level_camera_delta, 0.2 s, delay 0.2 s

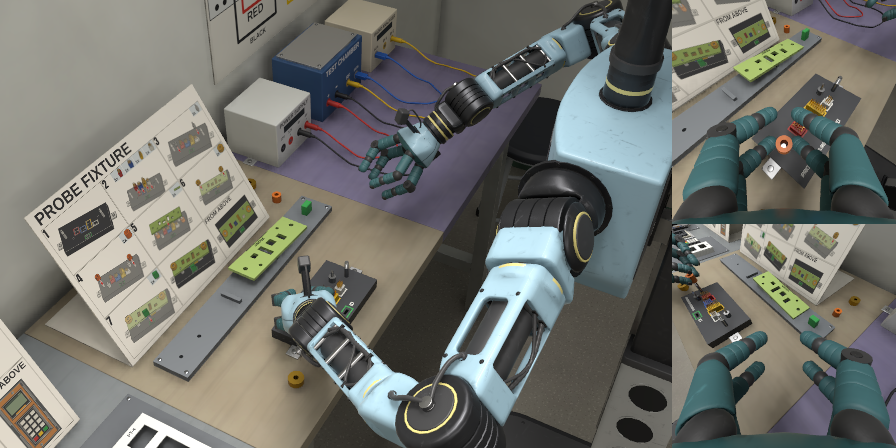R 73 967 1200, -76 57 -29, -36 0 93, 33, tips 19 -25 131, 19 24 131, -19 29 129, -19 -30 129. L -57 997 913, -16 61 78, 98 1 20, 13, tips 19 15 131, 19 -15 131, -19 -15 131, -19 15 131. Base. Camera 1080, 0 67 74, 100 0 0

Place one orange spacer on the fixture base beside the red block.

R500500500500500500499i500499500m500500500r500499500 L500523500500500500501t500499500i500500501m500507498r500494498 B500500500
